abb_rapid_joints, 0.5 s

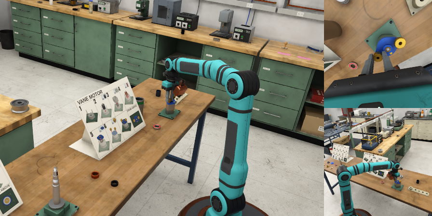R joints 49 3 101 0 76 170, 469 -467 113, 0 0 -100, -62 -78 0, 25. Camera 267 1308 924, 12 -89 -44, -98 -18 11
MoveAbsJ [48.9,2.9,101.5,0.0,75.6,169.5], vmax, fine, tool0;
g_MoveTo 24.5;

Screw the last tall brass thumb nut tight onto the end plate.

MoveAbsJ [49.0,2.8,101.5,0.3,75.4,142.9], vmax, fine, tool0;
g_MoveTo 34.5;
